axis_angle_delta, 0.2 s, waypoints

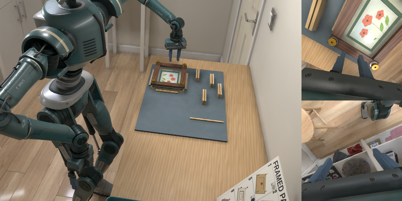R 222 -352 16, 0 -1 -100, 1 100 -1, 110. L 329 505 91, 0 0 -100, -86 -52 0, 33. Base. Camera 702 -1020 1003, -25 75 -61, 94 34 4

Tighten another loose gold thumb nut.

right position: 0.0 0.0 0.0
left position: -1.3 -0.3 0.2; rotation: -0.02 0.00 1.00 25.0
base: 0.0 0.0 0.0
